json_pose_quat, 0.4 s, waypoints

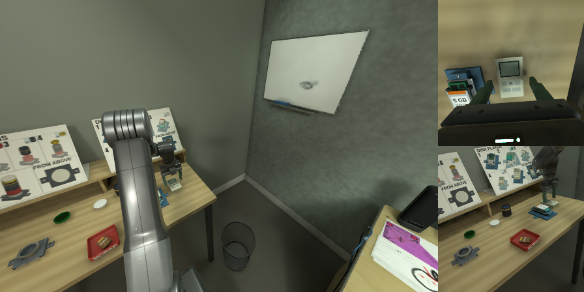R 578 -223 46, 0 0 -100, -2 -100 0, 80. Camera -96 -55 659, 69 -52 -51, -60 -80 0
{"arm": {"position": [0.578, -0.223, 0.046], "rotation": [0.001, -1.000, 0.011, 0.001], "gripper": 0.080}}

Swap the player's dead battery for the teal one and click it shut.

{"arm": {"position": [0.579, -0.222, 0.017], "rotation": [-0.001, -1.000, 0.011, -0.002], "gripper": 0.076}}
